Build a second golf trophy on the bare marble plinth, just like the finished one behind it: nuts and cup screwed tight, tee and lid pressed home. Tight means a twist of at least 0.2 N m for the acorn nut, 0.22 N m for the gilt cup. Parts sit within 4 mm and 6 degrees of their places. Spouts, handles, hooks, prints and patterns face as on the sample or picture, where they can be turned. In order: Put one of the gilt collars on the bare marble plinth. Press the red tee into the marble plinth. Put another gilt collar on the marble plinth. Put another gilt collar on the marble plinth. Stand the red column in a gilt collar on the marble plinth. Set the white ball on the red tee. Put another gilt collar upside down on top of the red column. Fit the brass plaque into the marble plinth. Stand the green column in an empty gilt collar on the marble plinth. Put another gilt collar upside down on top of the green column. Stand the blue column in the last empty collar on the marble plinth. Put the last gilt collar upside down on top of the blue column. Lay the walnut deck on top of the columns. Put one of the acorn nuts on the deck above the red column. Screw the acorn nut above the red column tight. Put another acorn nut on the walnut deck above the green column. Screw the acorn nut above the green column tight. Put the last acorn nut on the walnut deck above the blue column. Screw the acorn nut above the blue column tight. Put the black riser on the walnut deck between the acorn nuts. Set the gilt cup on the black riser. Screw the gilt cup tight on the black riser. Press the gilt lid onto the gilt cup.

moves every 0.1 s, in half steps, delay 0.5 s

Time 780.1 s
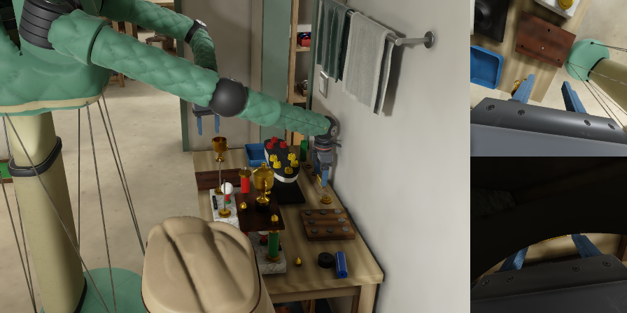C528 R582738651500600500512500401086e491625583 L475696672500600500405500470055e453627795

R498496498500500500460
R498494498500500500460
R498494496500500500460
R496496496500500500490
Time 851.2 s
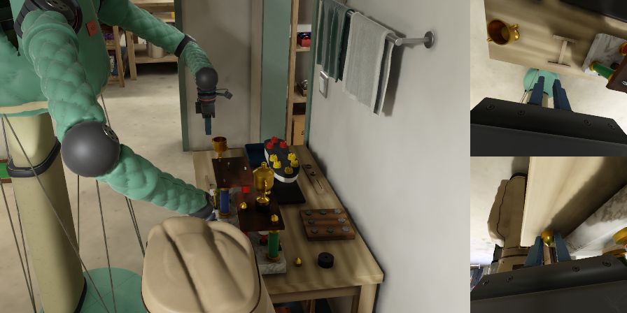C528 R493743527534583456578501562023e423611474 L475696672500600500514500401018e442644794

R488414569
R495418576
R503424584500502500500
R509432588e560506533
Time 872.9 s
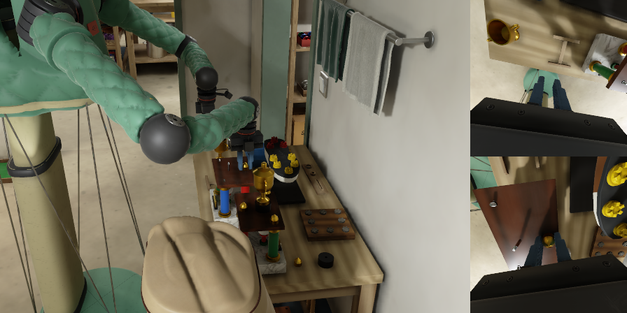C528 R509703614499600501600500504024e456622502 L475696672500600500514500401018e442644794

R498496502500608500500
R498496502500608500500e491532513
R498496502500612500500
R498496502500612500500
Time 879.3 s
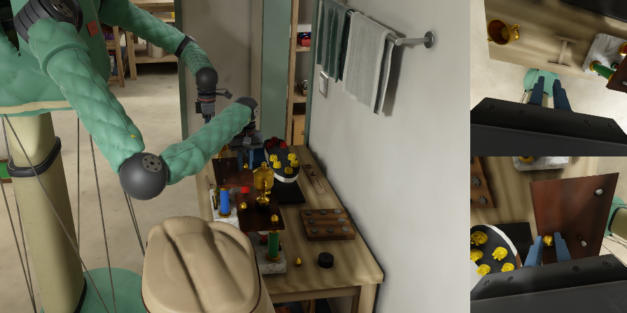C528 R509703614501600500401501483024e441648507 L475696672500600500514500401018e442644794

R498496500500412500500
R500496500500392500500
R498496500500390500500e528460494
R498496500500388500500
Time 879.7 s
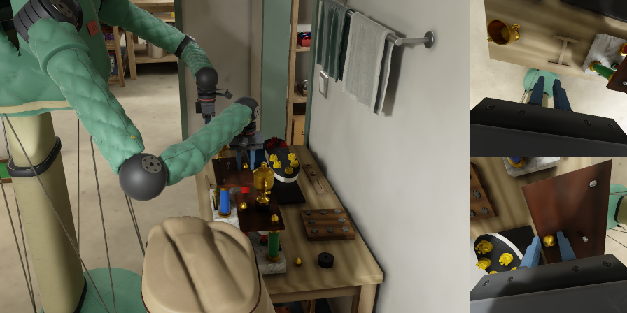C528 R509703613500600500401500488034e441648507 L475696672500600500514500401018e442644794

R498496500500390500500
R496498502500390500500e526466498
R498496502500390500500
R498496500500388500500
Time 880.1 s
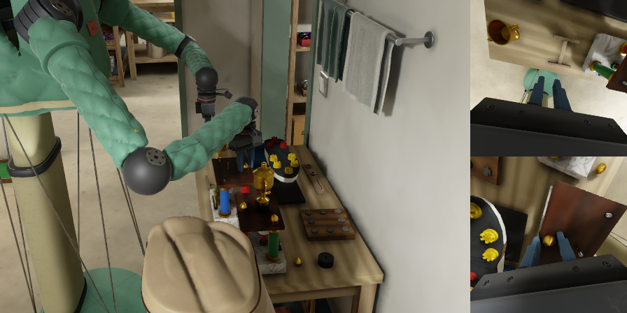C528 R509703614501600500436500423034e446640505 L475696672500600500514500401018e442644794

R498496500500386502500
R498498502500388502500e526468504
R498498502500388500500
R498496502500388500500
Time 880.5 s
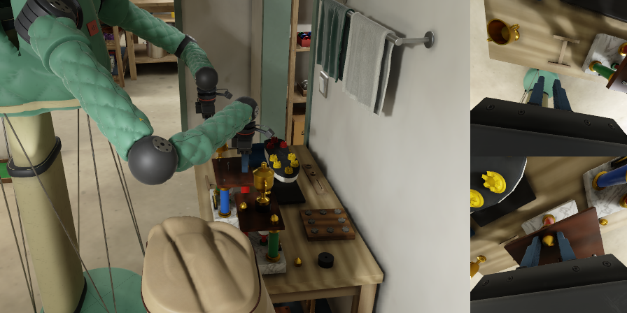C528 R509703614501600500503500400034e449634503 L475696672500600500514500401018e442644794

R496496502500392500500
R496496502500414500500e520474507
R498496500500438500466
R498496500500466500500
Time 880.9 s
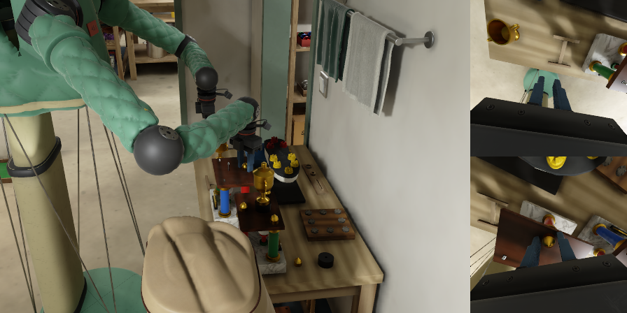C528 R509703614500600501583501444034e454625502 L475696672500600500514500401018e442644794

hold
hold
hold
hold
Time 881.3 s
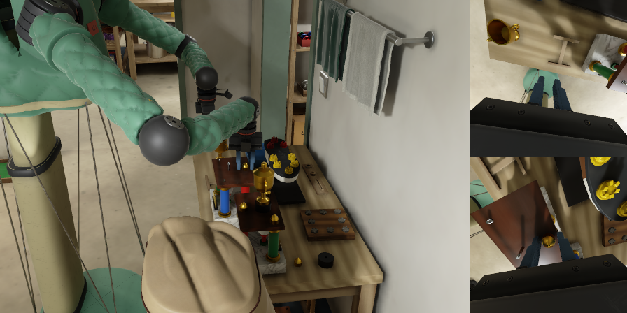C528 R509703614499600501600501502034e456621502 L475696672500600500514500401018e442644794

hold
hold
hold
R498498500500548498500
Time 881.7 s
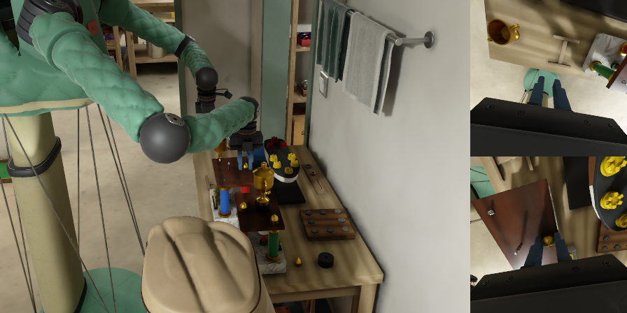C528 R509703614499600501599501512024e457619502 L475696672500600500514500401018e442644794

R498498500500594498500
R498498500500612500500
R498498500500610500500e490532509
R498498502500612500500
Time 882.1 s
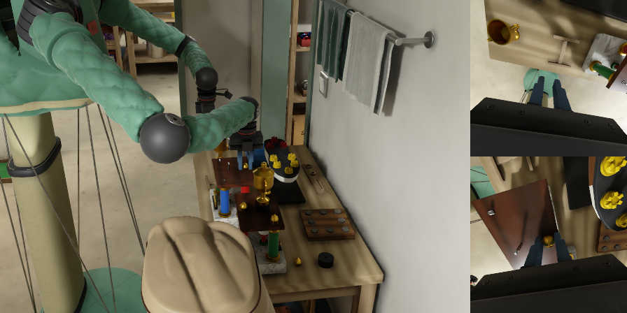C528 R509703614499600501599501512024e457619502 L475696672500600500514500401018e442644794

R498498502500612500500
R498498502500614500500e489536513
R498498502500612500500
R498498502500614500500
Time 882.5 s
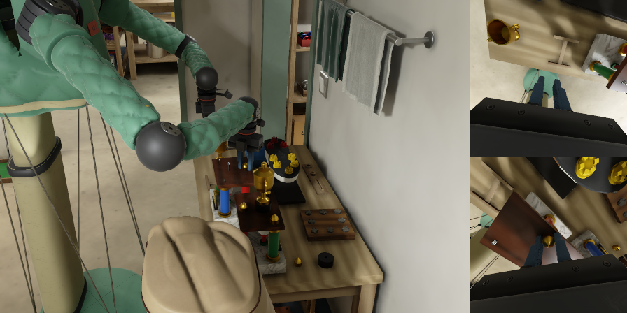C528 R509703614500600501586501448024e454625502 L475696672500600500514500401018e442644794

R498498502500606500500e489536517
R498498502500576500500
R498498502500546500500
R498498502500530500500
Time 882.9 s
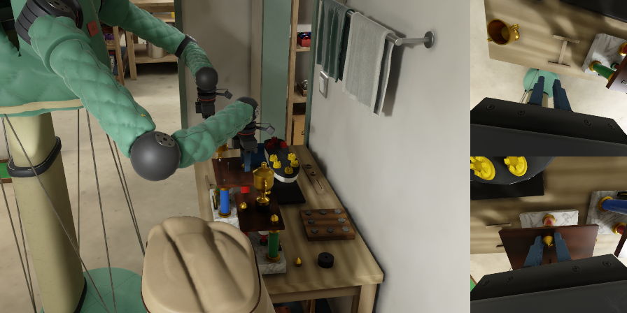C528 R509703613501600501508501400024e450633503 L475696672500600500514500401018e442644794

R498498502500528500500
R498498502500528500500
R498498502500526500500
R498498502500520500500
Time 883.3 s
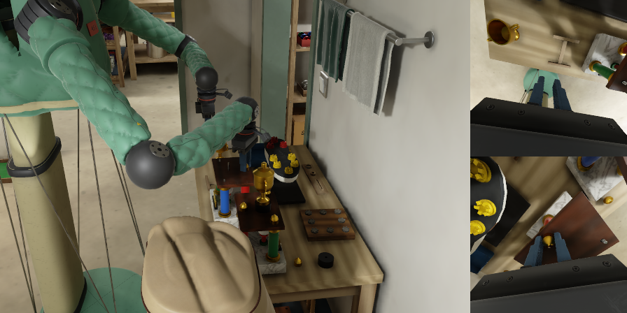C528 R509703613501600500451501413024e447638504 L475696672500600500514500401018e442644794

R498498502500514500500
R498498502500512500500
R498496502500498500500
hold
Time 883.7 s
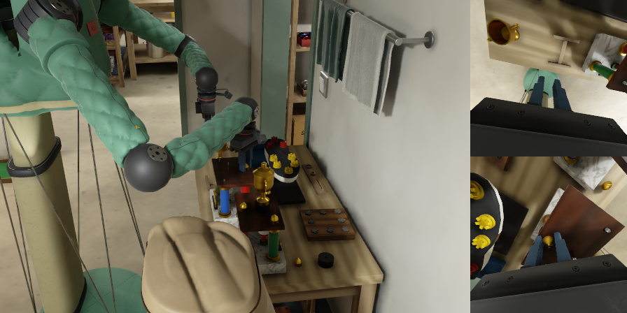C528 R509703613501600500437501423024e446640504 L475696672500600500514500401018e442644794

hold
hold
hold
R498496502500508500500
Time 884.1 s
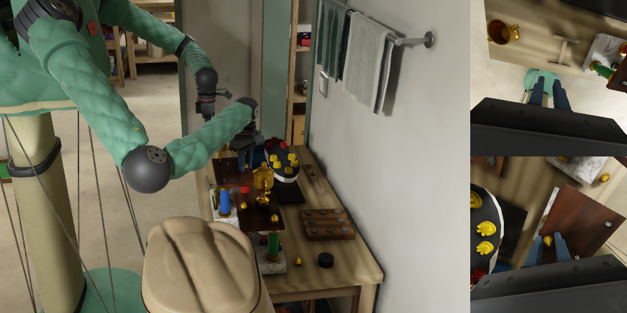C528 R509703613501600500431500428024e445641505 L475696672500600500514500401018e442644794

R498496502500516500500
R498496502500514498500
R498496502500506498510
hold
hold
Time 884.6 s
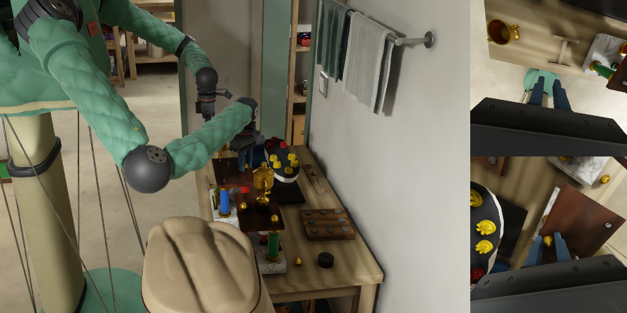C528 R509703613500600500431500428024e445641505 L475696672500600500514500401018e442644794

hold
hold
R496498500
hold
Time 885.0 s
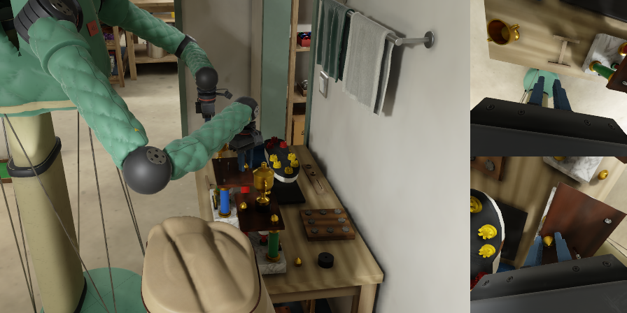C528 R509703613501600499426500433033e445642505 L475696672500600500514500401018e442644794

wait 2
R498478500 L495498478500500500520
R500458500500502500504 L491500452
R506448496 L488504425500504498500
R513452487 L488508405498508496500
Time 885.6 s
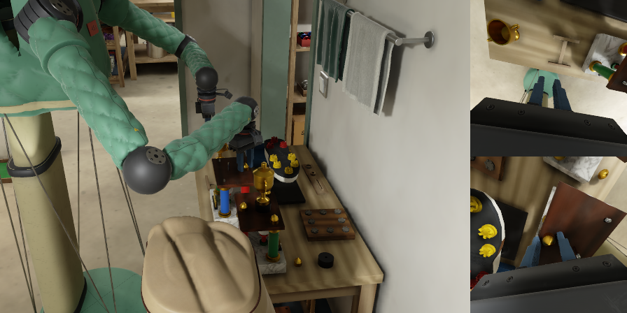C528 R509703613501600500426501433034e445642505 L475696672500600500514500401018e442644794

R529464474 L490508394498510492500e545530409
R546476459 L490510392498512492500e546524405
R559488446 L492512390498514492500e542524403
R568496436e507476490 L494516392497514490500e536522402
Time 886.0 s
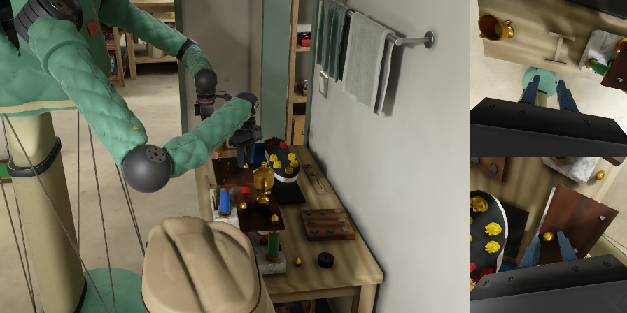C528 R510696613501600500425501433038e445640504 L473697663500600500512500401038e446648785

R568504430502498502500e505478490 L494516394497516488500e532518404
R564510426502496504500e504484492 L496518394497518488500e528514404
R560518424502496504500 L500520392497518488500e526512402
R554522427504494506500 L502520396497518488500e524508404
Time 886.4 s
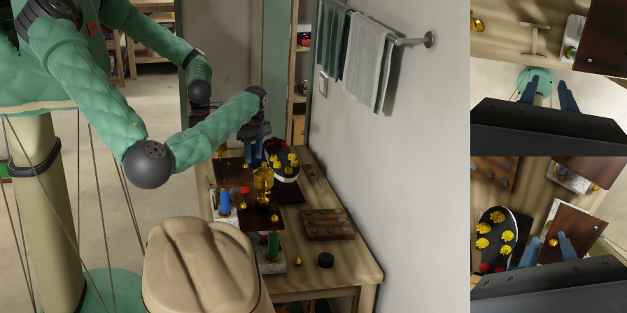C528 R518691606501600500425501433038e446637502 L472699642505600498505498400038e453653770

R550528425506492508500 L506524395497518488500e522506403
R544532423509492510500 L510526397497516488500e518502405
R537538422509492510500 L512530399497516488500e514500403
R531544422509492510500 L516534403499516490500e510500405
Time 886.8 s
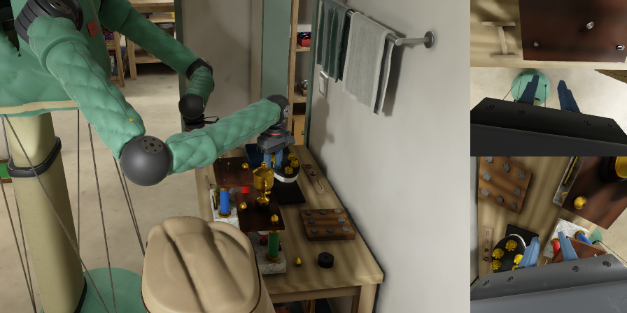C528 R532693590498600501427500432038e446632498 L471704618512599496492497400038e460658748

R527548422509492510500 L522540405499516490500e506500405
R522550425509490510500 L529544410497514490500e501498410
R518554425509490510500 L535552422499512490500e497498418
R514558427507492510500 L540556436500510492500e494500426
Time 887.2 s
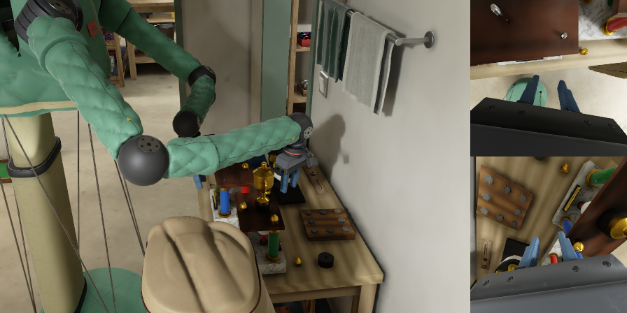C528 R544702570490599508431499427038e445630496 L473711592521598492478497403038e465659722

R508564431506494508500 L536550458498508494500e493502448
R504566438506494506500 L529538480
R499554452504496504500 L518524495500502498500
R498534474502498502500 L506512502
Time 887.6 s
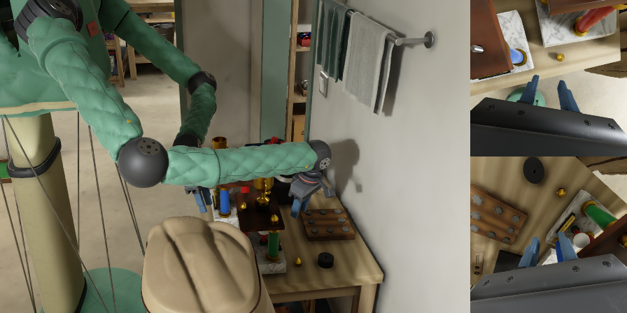C528 R549713555483598513436499423038e444631497 L478720574526596490468499405038e465659707

R495520488500498500500 L500504502
R496510496
R496502500
R498498502500500500500
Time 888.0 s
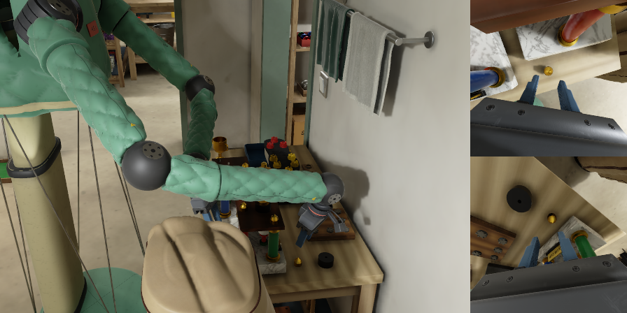C528 R551728539476595518440500420038e446636501 L486731565529595489464500407038e464660696

hold
hold
hold
hold
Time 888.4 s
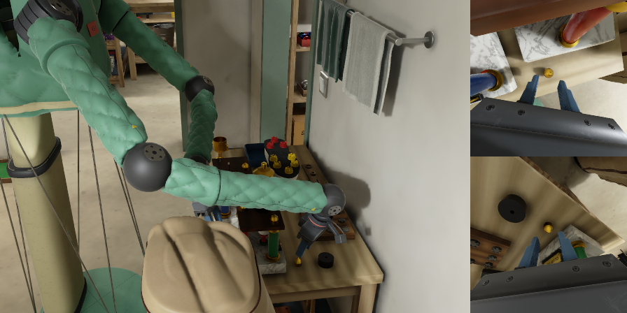C528 R551732537475595518441500419038e446637502 L486732565529595489463500407038e463660696

hold
R496494502
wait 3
L504516500
L510534497498500498500
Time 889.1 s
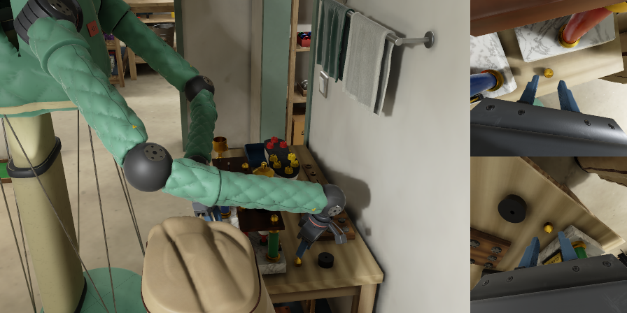C528 R551732537475595518441500419038e446637502 L486732565529595489463500407038e463660696

L510542495
L510540495e491506477
L508530498
L506522500
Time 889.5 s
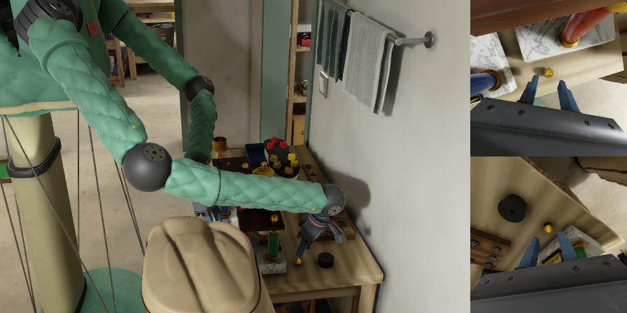C528 R550732537475595518441500419038e446637502 L487733565529595489463500407038e463660696

L502514500
L502506500
hold
L498498502
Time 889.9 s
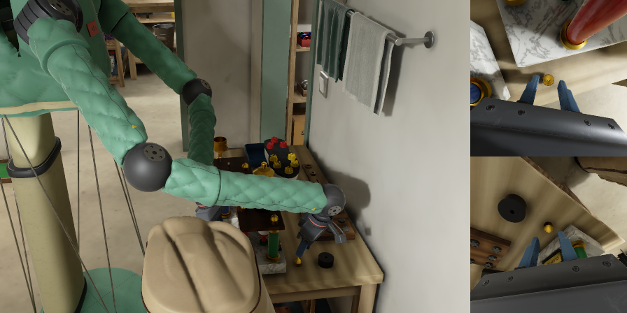C528 R550732537475595518441500419038e446637502 L489742564529595488463500407038e461662693

L498496502500500500462
hold
L498496502
hold
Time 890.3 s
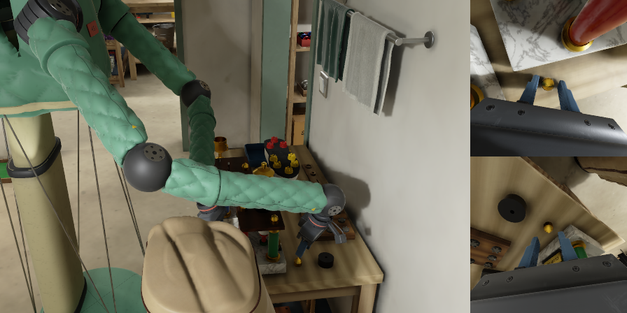C528 R550732537475595518441500419038e446637502 L490745563529595488463500407038e460663692

hold
hold
L496476502
L492452502
L480426505e520480505
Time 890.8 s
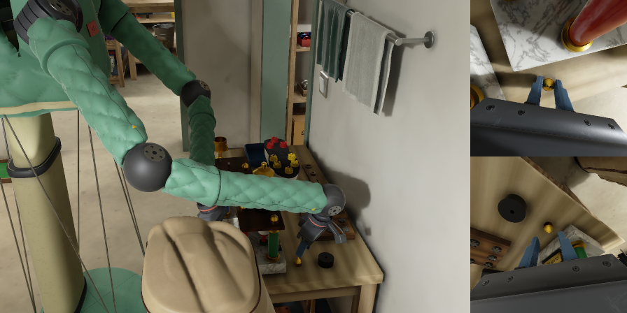C528 R550732537475595518441500419038e446637502 L490745563529595488463500407023e460663692

L467412510e523476513
L459402520e521476521
R498494502 L458404533e520478531
L461410548e520480541
L463414558e519480549
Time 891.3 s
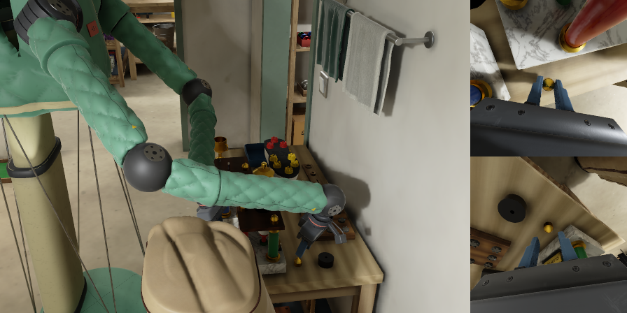C528 R550732537475595518441500419038e446637502 L488736564529595488463500407023e462661695

L474422570500502502500e518480559
L481428581e516478569
L487438591502500500500e515478577
L496444596e511476583
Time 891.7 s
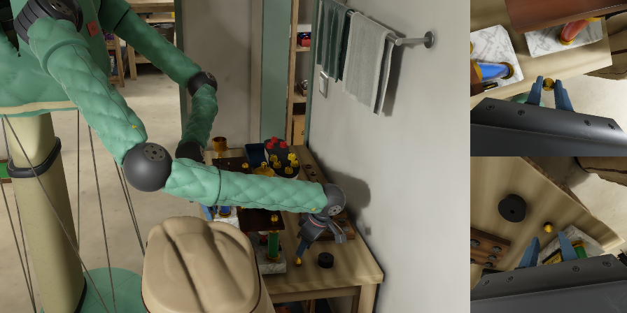C528 R551732537475595518441500419038e446637502 L480716570530595488463499407023e467656703

L504458598e505476590
L514466603e500474596
L522474605e496474600
L526484605500502500500e490474601
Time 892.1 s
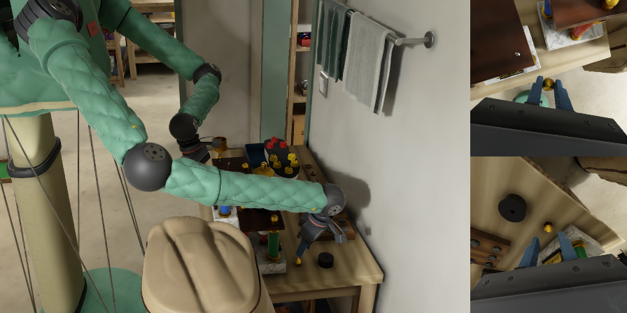C528 R551732537475595518441500419038e446637502 L476702584529595487462499407023e470653715

L530498594e485476591
L533506584e483480577
L526512561e485488553
L514512537
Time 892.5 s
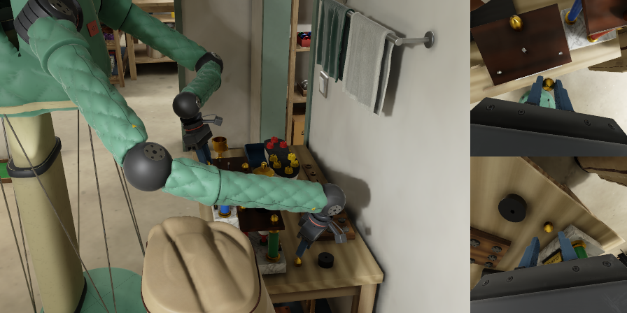C528 R551732537475595518441500419038e446637502 L479694606529595488463500407023e471648735

L507510518
L502508508
hold
hold
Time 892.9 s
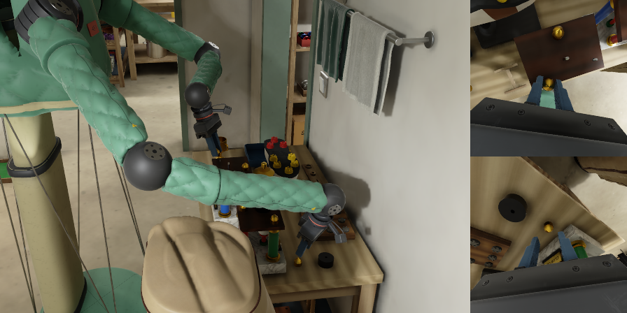C528 R551732537475595518441500419038e446637502 L486695626529595488462500408023e467642759

hold
L498500502
L498504502
L498508500
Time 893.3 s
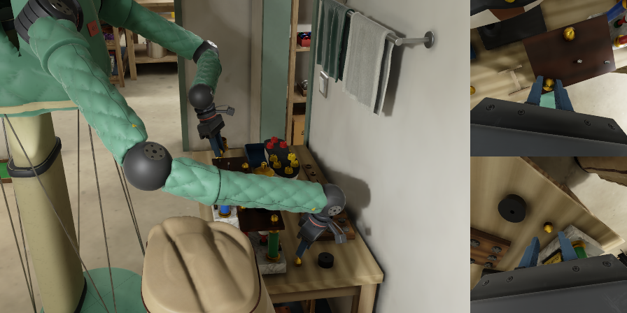C528 R551732537475595519441500419038e446637502 L488697628529595488462500408023e466643761

L496508500
L496508500
L496510502
L496510502
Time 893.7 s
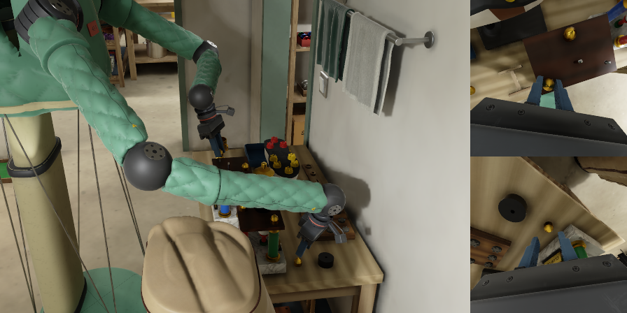C528 R551732538475595518441500419038e446637502 L488698629529595488462500408023e466643761

L498508502
L498508502
L498508502
L498496502
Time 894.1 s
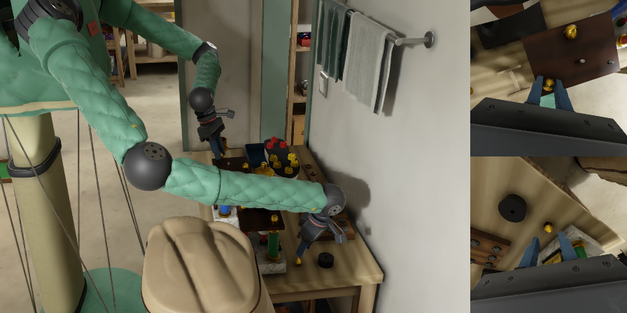C528 R551732537475595518441500419038e446637502 L488700628529595488462500408023e465644761

hold
hold
R496494502
hold
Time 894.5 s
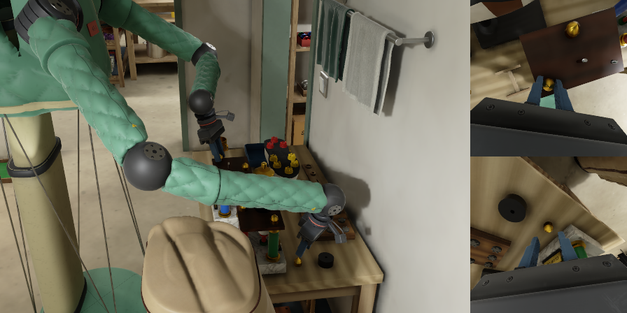C528 R550732537475595518441500419038e446637502 L488702628529595488462500408023e465645761

hold
hold
hold
hold
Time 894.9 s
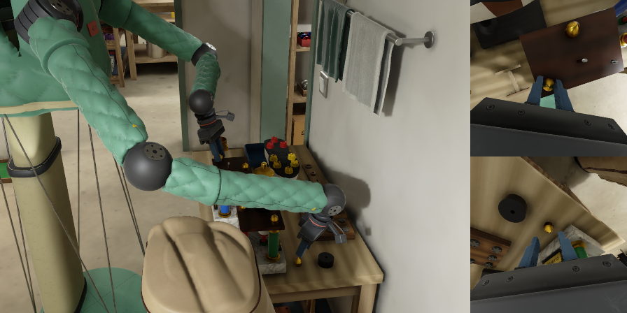C528 R551732537475595518441500419038e446637502 L488702628529595488462500408023e465645761

L498496502500500498510
hold
hold
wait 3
L492482504
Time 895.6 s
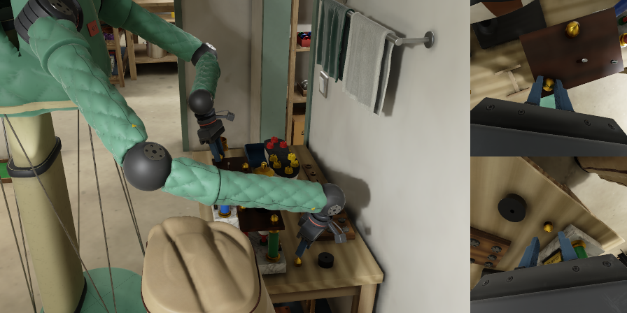C528 R550732537475595518441500419038e446637502 L488702628529595487462500408023e465645761

L486466507500500502500
L486458507500496506500
L488458505503490514505
L492464502506480526500
L498472500508474534500e518498465
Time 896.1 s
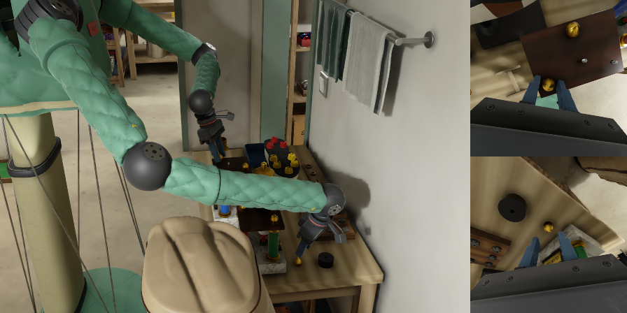C528 R550732537475595518441500419038e446637502 L488701628530595488462500408033e465645761

L502480500508474532500e516498467
L504484500508478526500
L502490502505486516500
L500494502505492510500
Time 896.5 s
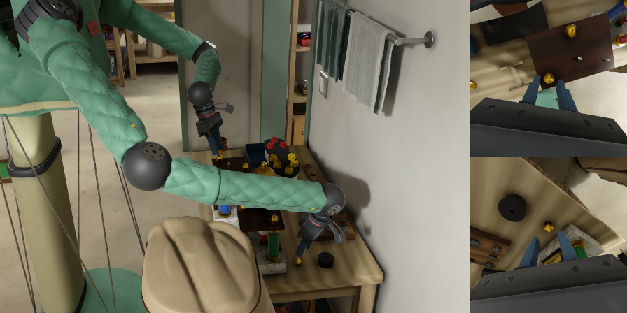C528 R550732538475595518441500419038e446637502 L485694629525596489465499406033e466643761

L498494502
hold
hold
hold
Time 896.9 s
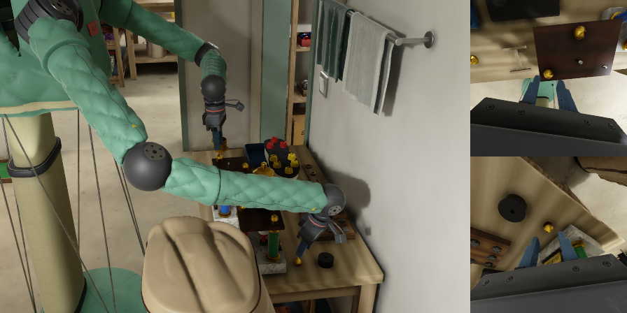C528 R551732537475595519441500419038e446637502 L486689629503600499484499401033e469643755

hold
hold
L498518500
L498536500
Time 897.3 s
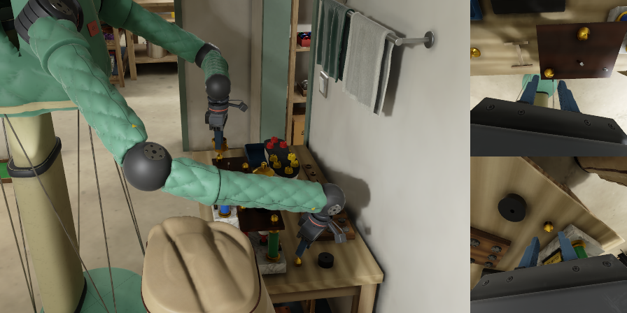C528 R550732537475595518441500419038e446637502 L487689629500600500487500401038e469643754

L498546500
L498542500
L498536502498500498500
L498526502
L498516502
L498506502
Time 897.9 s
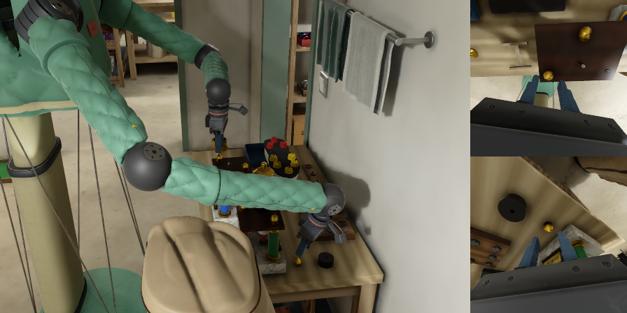C528 R550732537475595518441500419038e446637502 L487693629500600500487500401038e468645753

L498502502
hold
hold
L498496502500500500462
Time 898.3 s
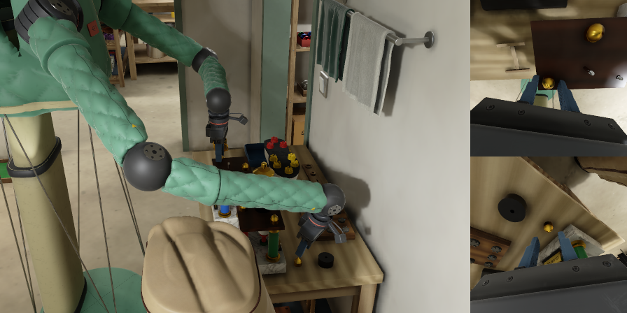C528 R550732537475595518441500419038e446637502 L487702629500600500487500401038e465648753

hold
hold
hold
hold
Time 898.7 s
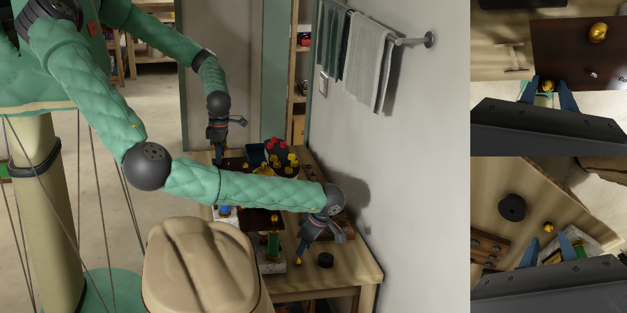C528 R550732537475595518441500419038e446637502 L487703629500600499487499401038e465649753

hold
L496498502
L498500502500508500500
L498500502500548500500e522472497
L498502502500590500500
L498502502500612500500
L498502502500614500500e540440494
